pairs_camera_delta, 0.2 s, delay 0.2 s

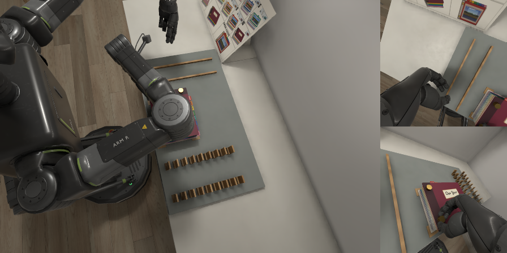R -141 -130 783, -10 31 95, 82 57 -10, 11, tips 14 33 123, 24 58 125, 6 59 125, -10 42 56, -22 42 50. L -86 -356 796, -21 90 39, -9 38 -92, 15, tips 15 -32 125, 24 -62 126, 6 -62 126, -10 -41 66, -21 -40 59. Base. Camera 1592, 9 -32 -94

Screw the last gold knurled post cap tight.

R: position x=+0 y=+0 z=+0 rotation rx=-0.4 ry=-0.9 rz=-1.2 grip=-11 thumb thumb_x=+1 thumb_y=+2 thumb_z=-1 index index_x=+0 index_y=+0 index_z=+0 middle middle_x=+0 middle_y=+0 middle_z=-1 ring ring_x=+0 ring_y=+0 ring_z=+0 little little_x=+0 little_y=+0 little_z=+1 | L: position x=+0 y=+0 z=+0 rotation rx=+0.1 ry=+0.0 rz=+0.0 grip=-1 thumb thumb_x=+0 thumb_y=+0 thumb_z=+0 index index_x=+0 index_y=+1 index_z=+0 middle middle_x=+0 middle_y=+0 middle_z=+0 ring ring_x=+0 ring_y=+0 ring_z=-1 little little_x=+0 little_y=+0 little_z=-1 | base forward=+0 left=+0 turn_left=+0.0
